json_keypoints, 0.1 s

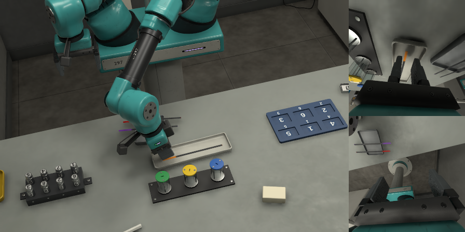R 539 -253 243, 0 0 -100, 0 -100 0, 94. L 729 -59 38, -2 26 -97, -100 -9 0, 24. Camera 1795 -85 1186, -72 4 -69, 16 98 -10
{"right": {"points": [538.8, -252.8, 362.9, 538.8, -195.7, 243.0, 538.8, -309.7, 242.9]}, "left": {"points": [731.1, -89.7, 154.3, 706.5, -60.5, 38.4, 750.5, -56.6, 38.5]}}

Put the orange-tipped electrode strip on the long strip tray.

{"left": {"points": [728.4, -81.9, 189.9, 697.0, -53.4, 74.0, 754.8, -48.3, 74.1]}}
